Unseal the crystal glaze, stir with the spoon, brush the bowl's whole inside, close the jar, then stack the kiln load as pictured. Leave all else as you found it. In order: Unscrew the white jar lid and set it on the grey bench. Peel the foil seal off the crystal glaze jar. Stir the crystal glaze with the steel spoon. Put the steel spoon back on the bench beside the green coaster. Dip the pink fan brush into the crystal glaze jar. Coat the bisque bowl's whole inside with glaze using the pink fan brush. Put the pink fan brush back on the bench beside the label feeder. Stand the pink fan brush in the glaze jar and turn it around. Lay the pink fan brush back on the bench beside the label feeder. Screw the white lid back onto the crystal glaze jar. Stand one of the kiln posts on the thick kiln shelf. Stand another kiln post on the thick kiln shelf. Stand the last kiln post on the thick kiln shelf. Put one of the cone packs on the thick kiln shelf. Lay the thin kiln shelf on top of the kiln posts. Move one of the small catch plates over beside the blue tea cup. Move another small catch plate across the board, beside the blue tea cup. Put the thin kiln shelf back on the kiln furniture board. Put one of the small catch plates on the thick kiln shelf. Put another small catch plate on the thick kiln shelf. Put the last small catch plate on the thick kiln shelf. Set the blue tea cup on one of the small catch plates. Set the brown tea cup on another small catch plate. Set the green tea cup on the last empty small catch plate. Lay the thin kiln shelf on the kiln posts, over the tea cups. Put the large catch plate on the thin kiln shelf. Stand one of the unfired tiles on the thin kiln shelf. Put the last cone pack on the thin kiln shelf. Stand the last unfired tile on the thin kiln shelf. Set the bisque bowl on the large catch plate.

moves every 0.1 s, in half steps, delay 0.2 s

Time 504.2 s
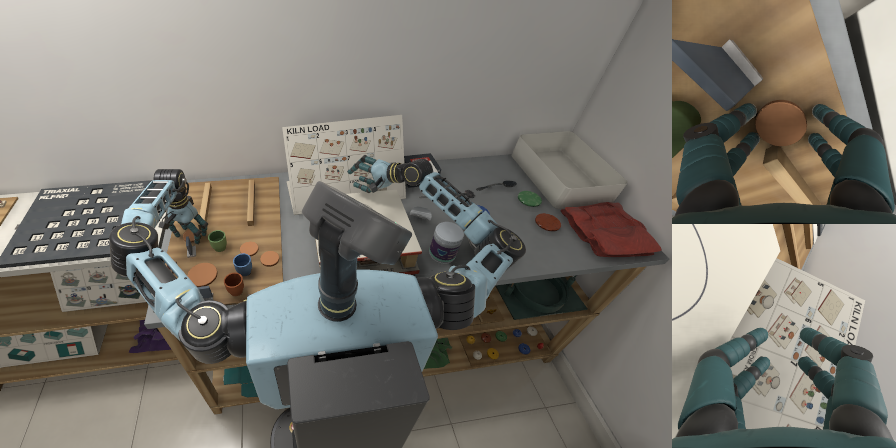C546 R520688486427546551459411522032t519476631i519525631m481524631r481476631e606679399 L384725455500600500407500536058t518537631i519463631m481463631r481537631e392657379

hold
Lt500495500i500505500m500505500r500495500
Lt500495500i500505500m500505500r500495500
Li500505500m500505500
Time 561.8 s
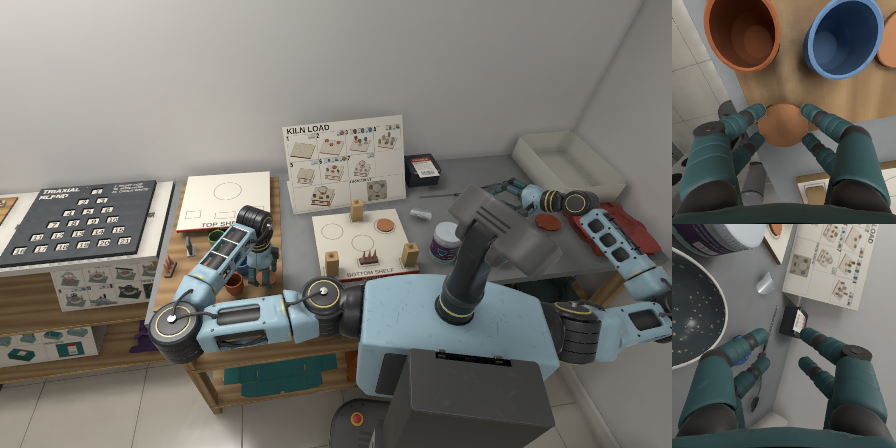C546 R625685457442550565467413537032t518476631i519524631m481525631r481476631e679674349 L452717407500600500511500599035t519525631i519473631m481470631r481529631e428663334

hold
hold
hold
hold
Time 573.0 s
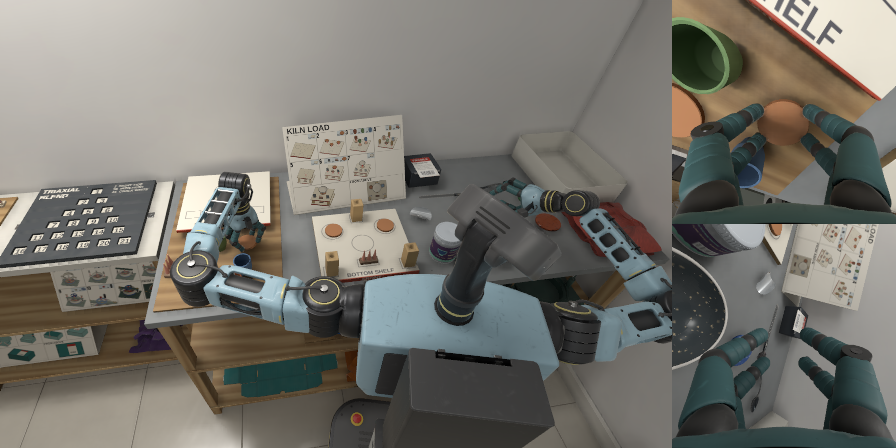C546 R625685457442550565467413537032t518476631i519524631m481525631r481476631e679674349 L435716441500600500578500562039t518527631i519471631m481471631r481527631e429662364

L608470505500524500500
L621486506500530500500
L625494507499534499500
L626498506499534499500
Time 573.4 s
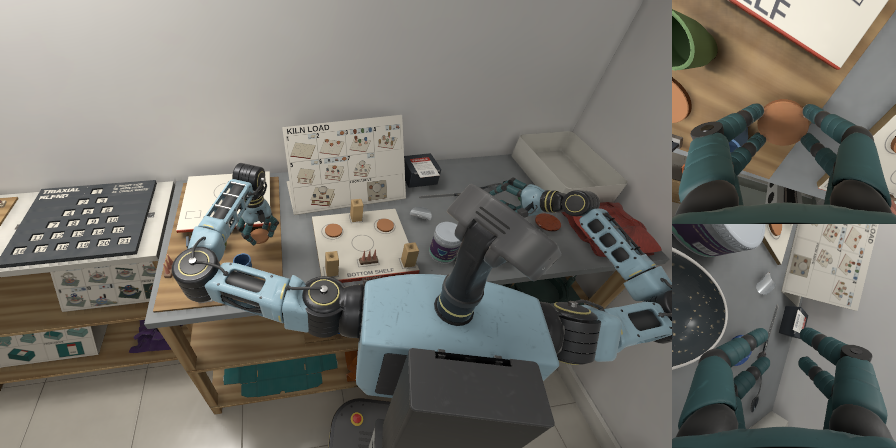C546 R625685457442550565467413537032t518476631i519524631m481525631r481476631e679674349 L450710442499600500584500554039t518527631i519471631m481471631r481527631e430662369

L626498506500534497500
L626500506501532499500
L625504507501532499500e536498567
L625506507499532499500e544498571
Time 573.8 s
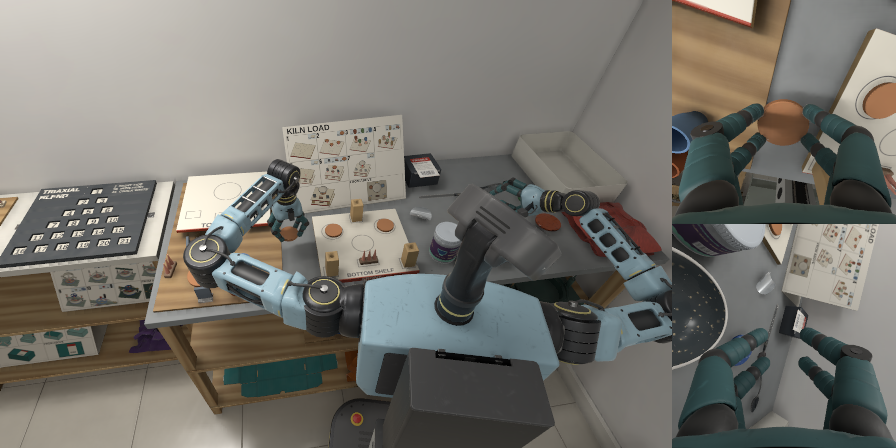C546 R625685457442550565467413537032t518476631i519524631m481525631r481476631e679674349 L472710444499600500594501535039t518527631i519471631m481471631r481527631e434663379

L625508507499534499500e549500574
L625510507500534497500e558502573
L624512506501534499500
L624518506501532499500
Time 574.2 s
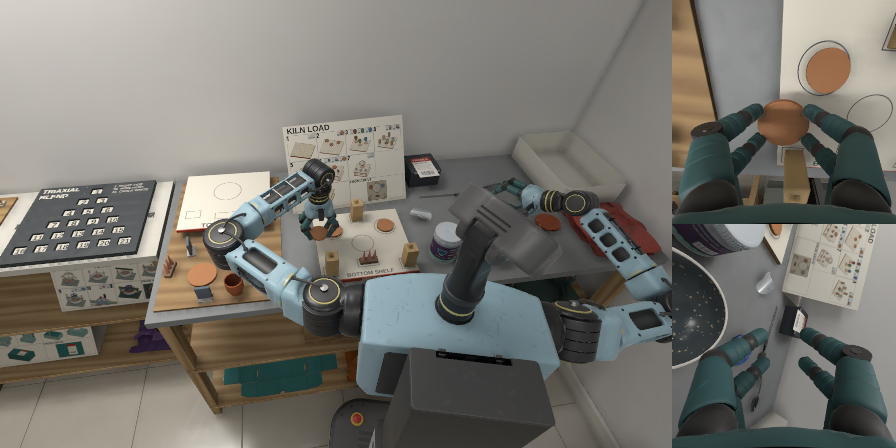C546 R626685457442550565467413537032t518476631i519524631m481525631r481476631e679674349 L495711445499600499599501514039t518527631i519471631m481471631r481527631e444662393

L619526505501532499500
L601540504500524497500
L577550504501516499500
L543548500
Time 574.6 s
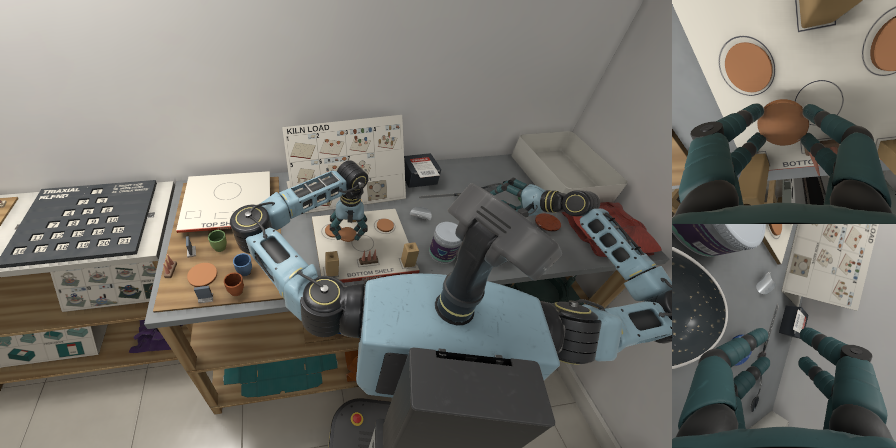C546 R626685457442550565467413537032t518476631i519524631m481525631r481476631e679674349 L518715447499600499600501494039t518527631i519471631m481471631r481527631e457664404

L517540499
L501524499
hold
hold
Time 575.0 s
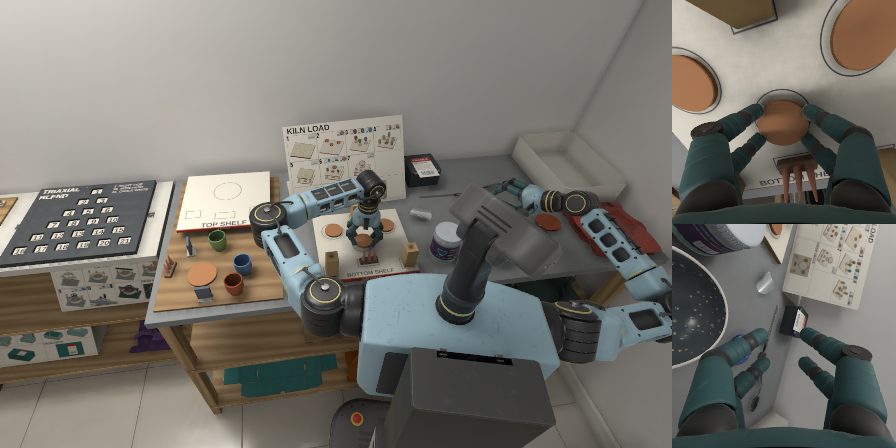C546 R626685457442550565467413537032t518476631i519524631m481525631r481476631e679674349 L526724447499600500599501489039t518527631i519471631m481471631r481527631e461667407

hold
Lt500496499i500507499m500507499r500493499
Lt500499500i500501500m500501500r500499500
Lt500502500i500498500m500498500r500502500
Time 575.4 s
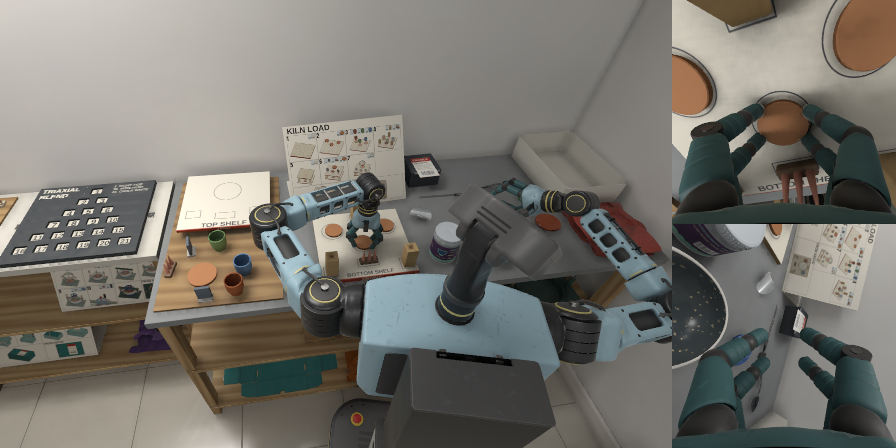C546 R626685457442550565467413537032t518476631i519524631m481525631r481476631e679674349 L526724447500600500599500489039t518527631i519471631m481471631r481527631e461667407

Lt500504500i500496500m500496500r500504500
Lt500508500i500493500m500493500r500507500
Lt500508500i500493500m500493500r500508500
Lt500507500i500493500m500495500r500508500
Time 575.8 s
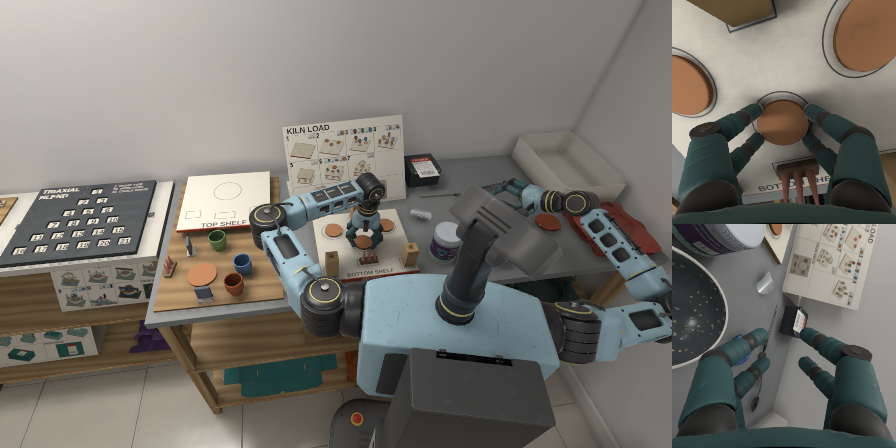C546 R626685457442550565467413537032t518476631i519524631m481525631r481476631e679674349 L526724447500600500599500489047t519531631i519468631m481468631r481531631e461667407

Lt500505500i500494500m500498500r500507500
L499488499
L499464499i500499500
L499450499t500499500i500503500m500503500r500498500
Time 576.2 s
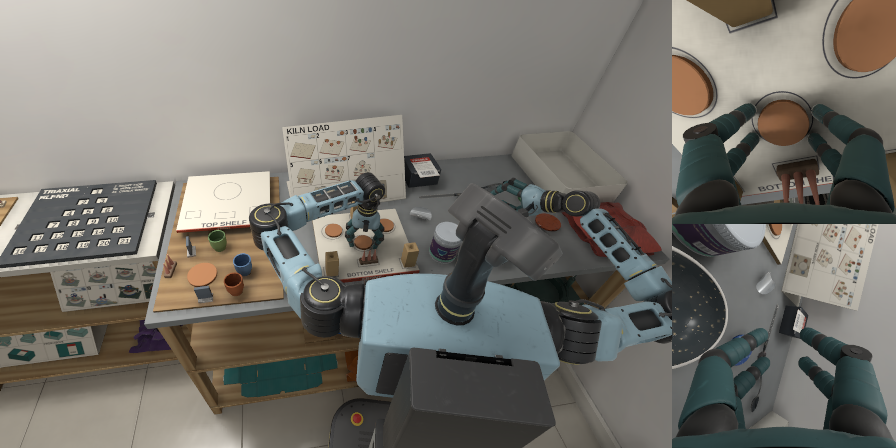C546 R626685457442550565467413537032t518476631i519524631m481525631r481476631e679674349 L525723447500600500599500489061t519538631i519461631m481463631r481538631e460667407

L500464497t500494500i500509500m500508500r500491500
Lt500498500i500502500m500502500r500497500
L499496499t500494500i500507500m500506500r500492500
Lt500501500i500498500m500496500r500502500
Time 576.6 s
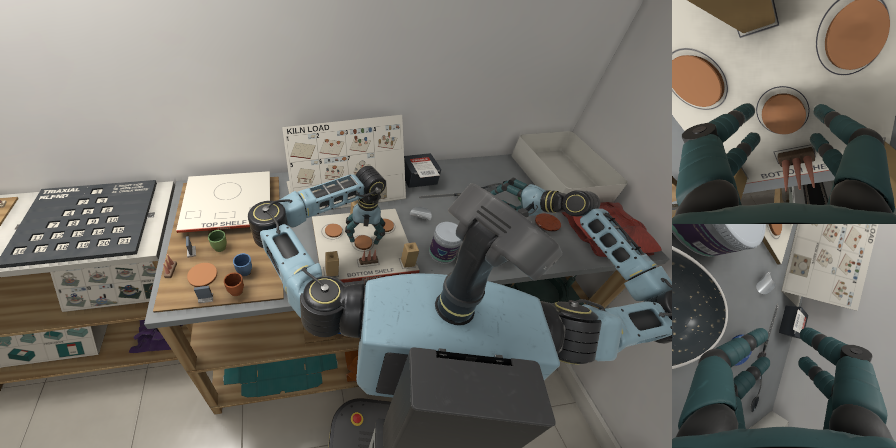C546 R626685457442550565467413537032t518476631i519524631m481525631r481476631e679674349 L526717447500600500599500489055t519536631i519465631m481467631r481535631e460665407

hold
Li500497500
hold
hold
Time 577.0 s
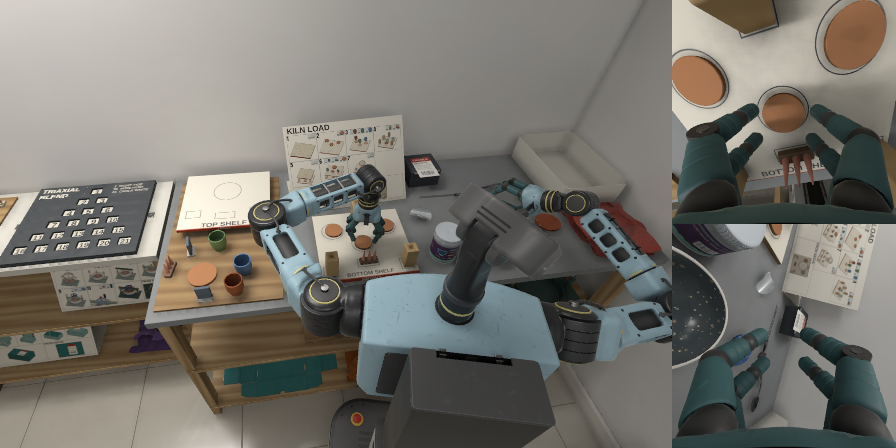C546 R626685457442550565467413537032t518476631i519524631m481525631r481476631e679674349 L525717447500600500599500489055t519536631i519465631m481465631r481535631e460665407

L497500497
hold
hold
hold
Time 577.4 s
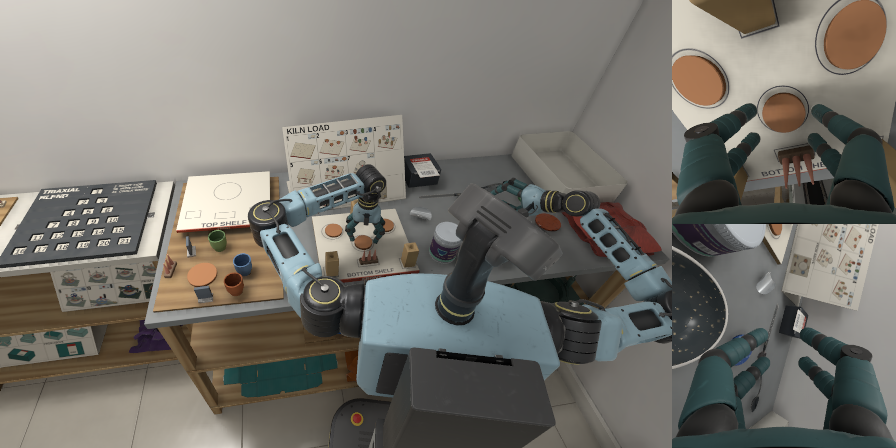C546 R626685457442550565467413537032t518476631i519524631m481525631r481476631e679674349 L525717447500600500599500489056t519536631i519464631m481464631r481536631e460665407

hold
hold
hold
hold
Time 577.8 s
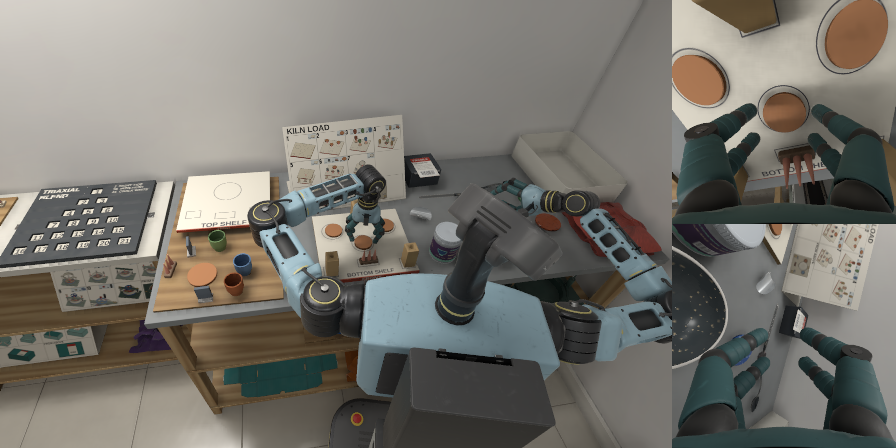C546 R626685457442550565467413537032t518476631i519524631m481525631r481476631e679674349 L525717447500600500599500489056t519536631i519464631m481464631r481536631e460665407

hold
hold
hold
hold
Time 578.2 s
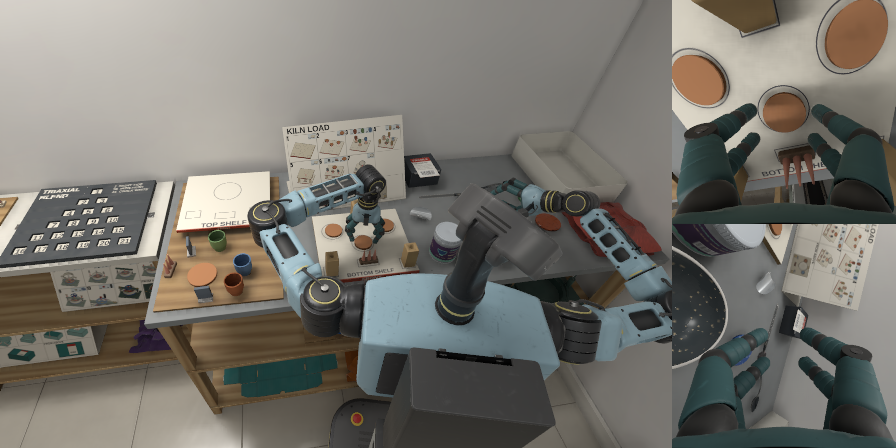C546 R626685457442550565467413537032t518476631i519524631m481525631r481476631e679674349 L525717447500600500599500489056t519536631i519464631m481464631r481536631e460665407

hold
hold
hold
hold
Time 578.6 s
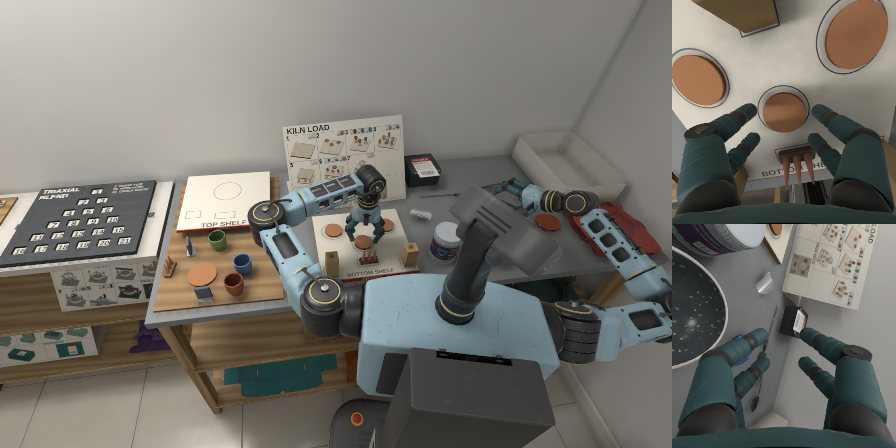C546 R626685457442550565467413537032t518476631i519524631m481525631r481476631e679674349 L525717447500600500599500489056t519536631i519464631m481464631r481536631e460665407

hold
hold
hold
hold
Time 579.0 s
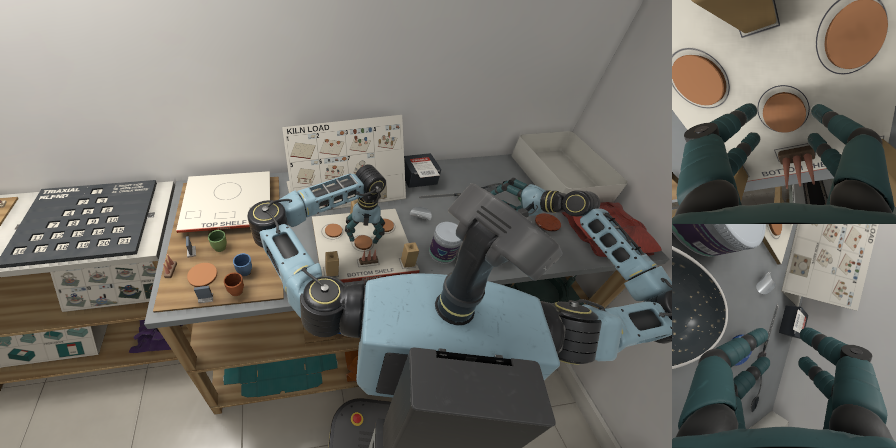C546 R626685457442550565467413537032t518476631i519524631m481525631r481476631e679674349 L525717447500600500599500489056t519536631i519464631m481464631r481536631e460665407

hold
hold
hold
hold
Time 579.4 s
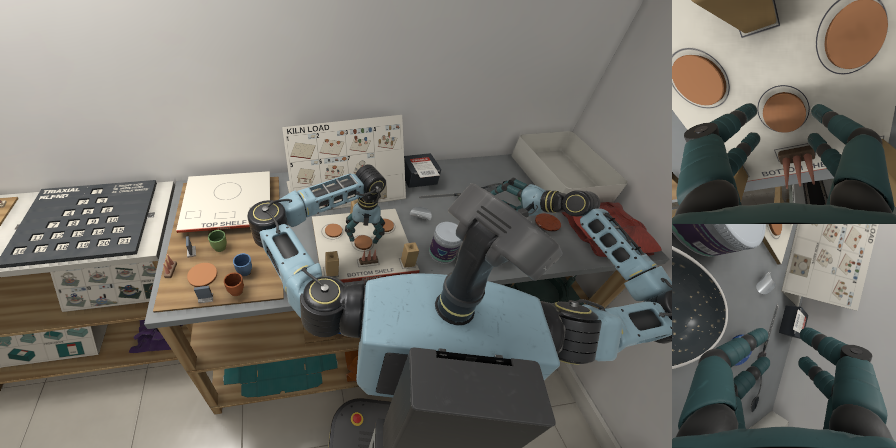C546 R626685457442550565467413537032t518476631i519524631m481525631r481476631e679674349 L525717447500600500599500489056t519536631i519464631m481464631r481536631e460665407

hold
hold
hold
hold
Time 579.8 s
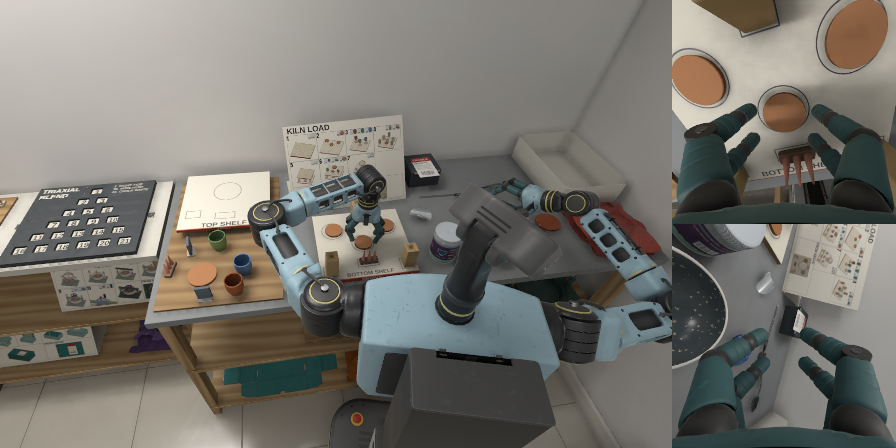C546 R626685457442550565467413537032t518476631i519524631m481525631r481476631e679674349 L525717447500600500599500489056t519536631i519464631m481464631r481536631e460665407

hold
hold
hold
hold
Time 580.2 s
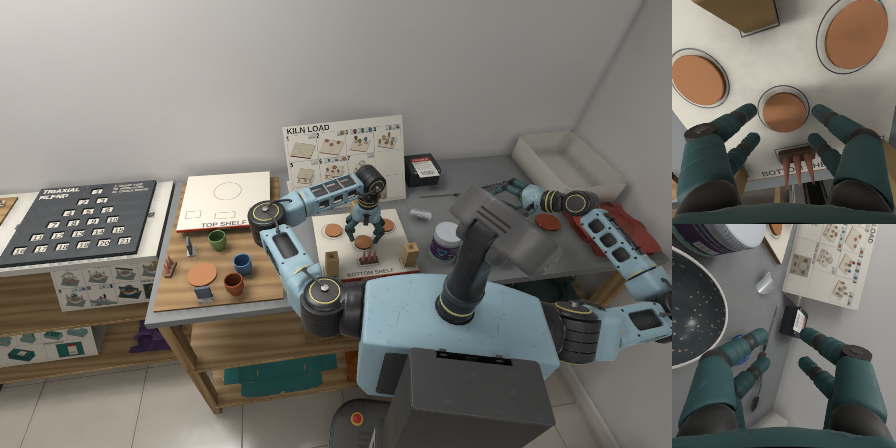C546 R626685457442550565467413537032t518476631i519524631m481525631r481476631e679674349 L525717447500600500599500489056t519536631i519464631m481464631r481536631e460665407

hold
hold
hold
hold
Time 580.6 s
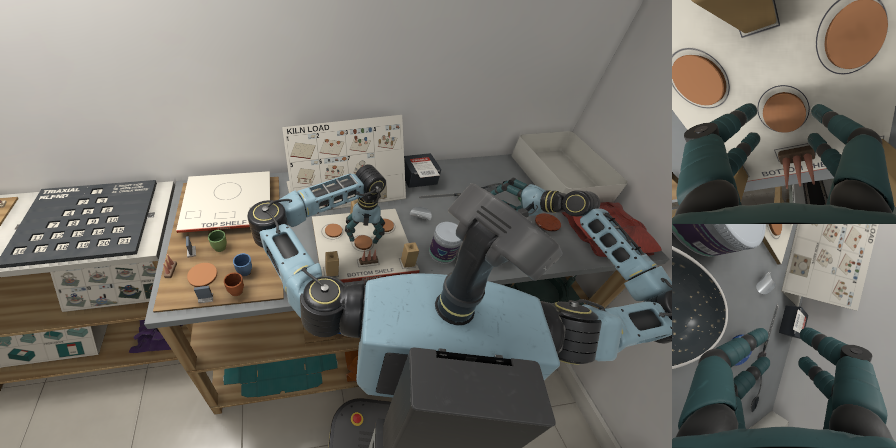C546 R626685457442550565467413537032t518476631i519524631m481525631r481476631e679674349 L525717447500600500599500489056t519536631i519464631m481464631r481536631e460665407

hold
hold
hold
hold
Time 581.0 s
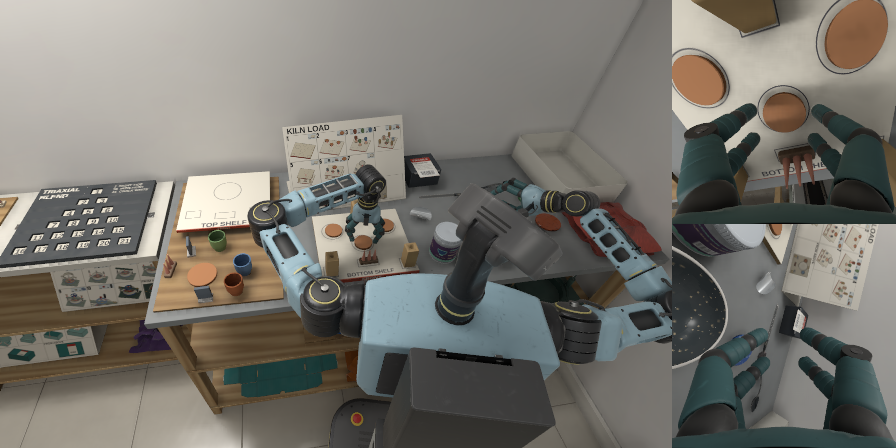C546 R626685457442550565467413537032t518476631i519524631m481525631r481476631e679674349 L525717447500600500599500489056t519536631i519464631m481464631r481536631e460665407

hold
hold
hold
hold
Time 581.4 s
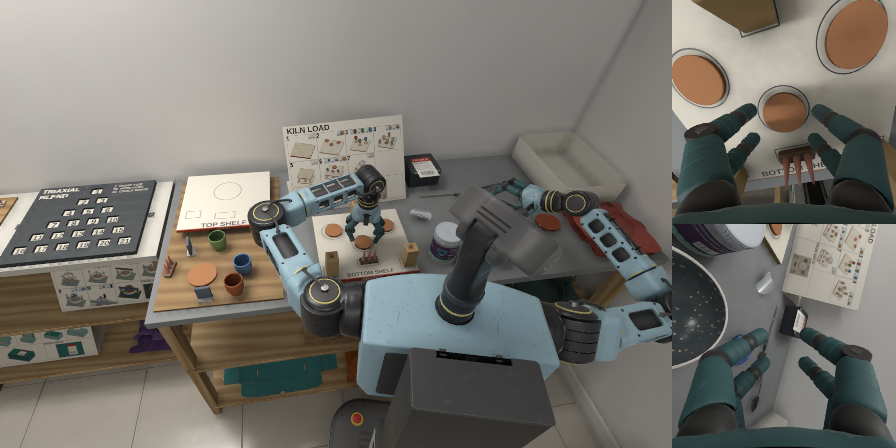C546 R626685457442550565467413537032t518476631i519524631m481525631r481476631e679674349 L525717447500600500599500489056t519536631i519464631m481464631r481536631e460665407

hold
hold
hold
hold
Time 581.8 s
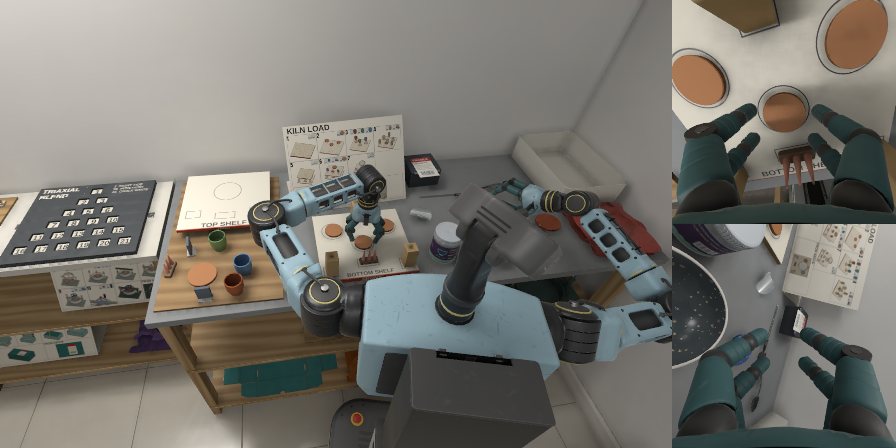C546 R626685457442550565467413537032t518476631i519524631m481525631r481476631e679674349 L525717447500600500599500489056t519536631i519464631m481464631r481536631e460665407

hold
hold
hold
hold
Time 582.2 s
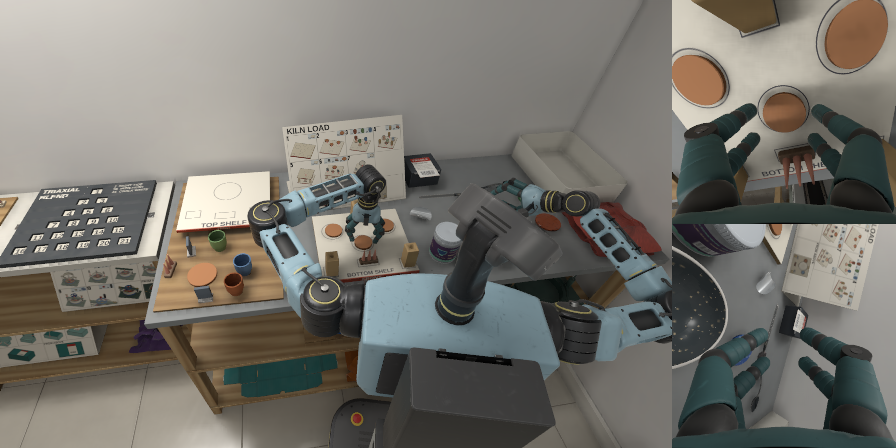C546 R626685457442550565467413537032t518476631i519524631m481525631r481476631e679674349 L525717447500600500599500489056t519536631i519464631m481464631r481536631e460665407

hold
hold
hold
hold
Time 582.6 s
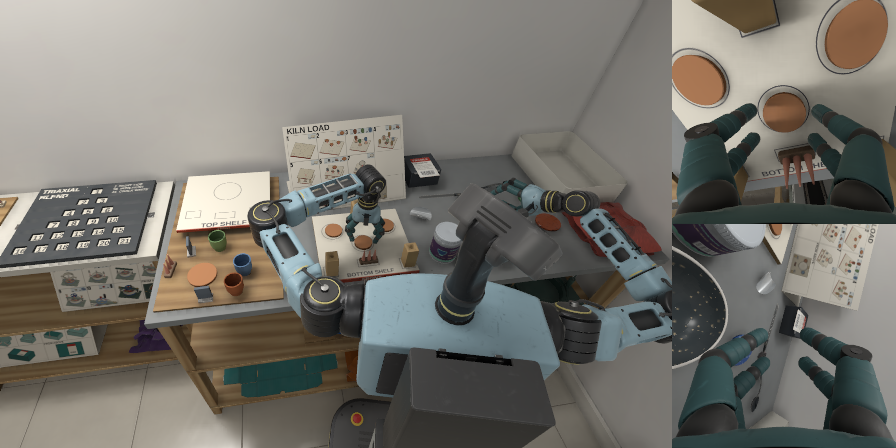C546 R626685457442550565467413537032t518476631i519524631m481525631r481476631e679674349 L525717447500600500599500489056t519536631i519464631m481464631r481536631e460665407

L465468488
L429438477
L396430466
L380440463
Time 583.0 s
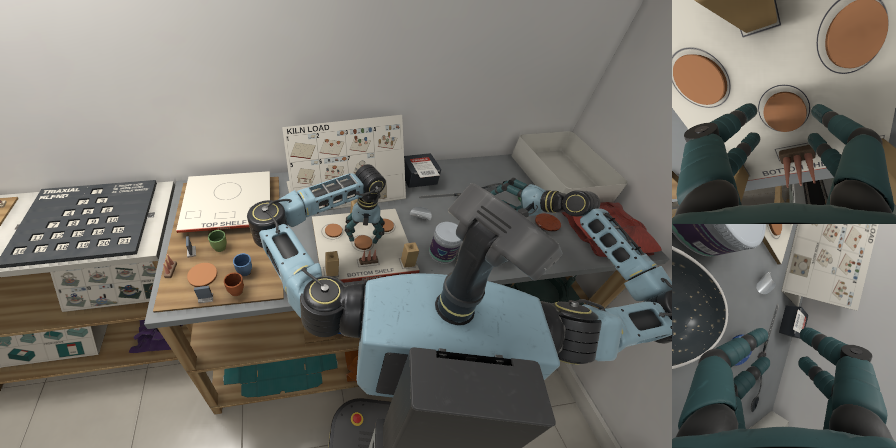C546 R626685457442550565467413537032t518476631i519524631m481525631r481476631e679674349 L522714446500600500599500489056t519536631i519464631m481464631r481536631e456663404

L372456460
L370466459
L369476458
L367480456
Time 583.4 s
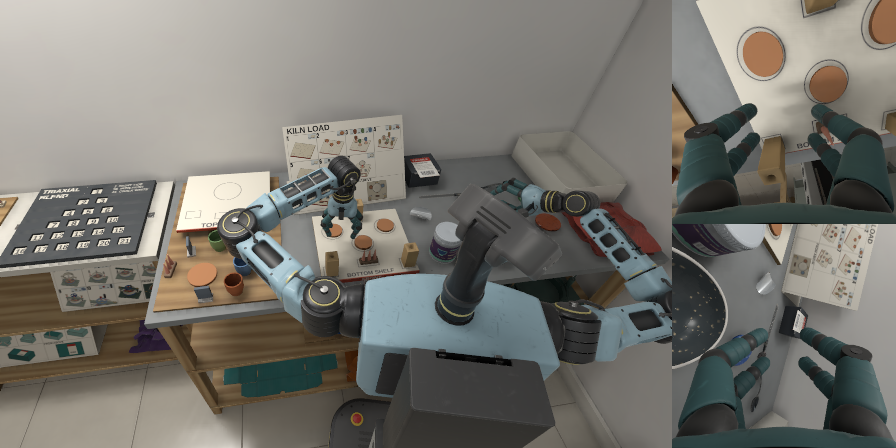C546 R626685457442550565467413537032t518476631i519524631m481525631r481476631e679674349 L498703439500600501599500489056t519536631i519464631m481464631r481536631e441661389

L366484458
L366486458
L367492456
L367494456
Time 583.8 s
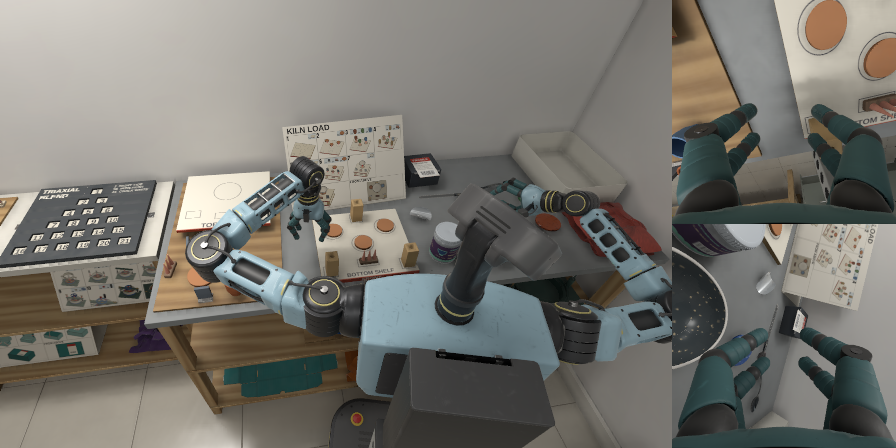C546 R625685457442550565467413537032t518476631i519524631m481525631r481476631e679674349 L474700432501600501599500489056t519536631i519464631m481464631r481536631e430661370

L367498456
L364500456e488506417
L367508456499500501500e492510425
L376512459
